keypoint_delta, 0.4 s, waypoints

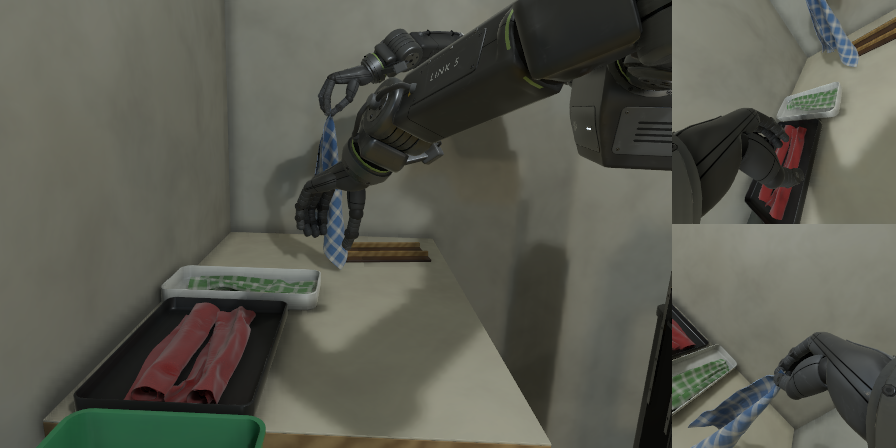R -9 13 1070, -34 94 -5, -93 -34 -14, 0, tips 14 39 102, 17 47 105, 3 47 105, -11 43 102, -23 44 92. L 1 171 646, -9 99 10, 68 14 -72, 39, tips 13 -14 105, 18 -66 105, 4 -65 105, -10 -66 102, -23 -68 92. Base. Camera 373, 1 24 97, 100 -2 0

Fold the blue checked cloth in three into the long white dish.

R500500500t501512494i500490496m500496498r500500500l500500500 L500500500503501497497499503t500500500i500500500m500500500r500499500l500499500 B500500500
